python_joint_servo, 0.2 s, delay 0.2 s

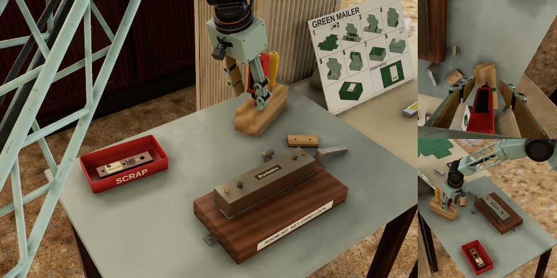R joints -39 56 70 -13 39 39, 876 631 118, 29 5 -96, -17 99 0, 76. Torso joints 152. Base. Camera 241 -161 778, 42 66 -63, 84 -54 0
arm.servo_j([-0.689, 0.979, 1.230, -0.233, 0.689, 0.678])
arm.gripper.move(0.076)
torso.move(0.152)
base.move(0.000, 0.000, 0.000)

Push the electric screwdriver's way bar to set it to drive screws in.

arm.servo_j([-0.688, 0.978, 1.235, -0.240, 0.677, 0.684])
